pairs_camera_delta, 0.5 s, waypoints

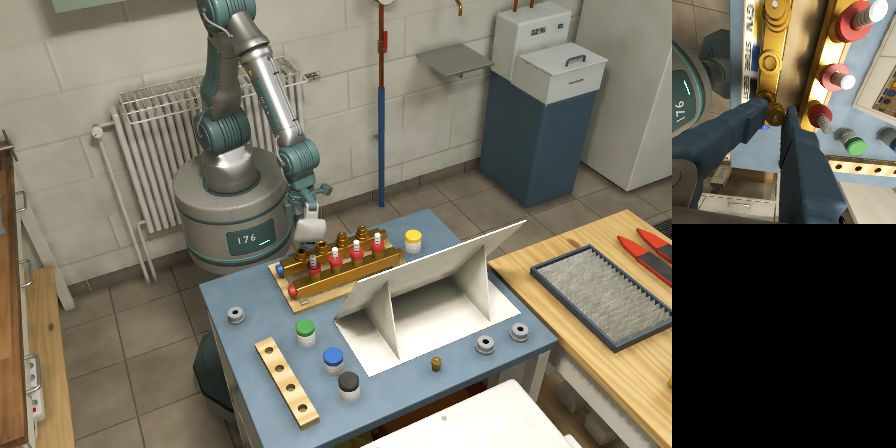R -78 44 1519, 3 79 62, 32 58 -75, 21. Base. Camera 1973, -5 -78 -63

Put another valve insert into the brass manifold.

position x=+42 y=-19 z=+40 rotation rx=+0.3 ry=-5.7 rz=-5.4 grip=-9
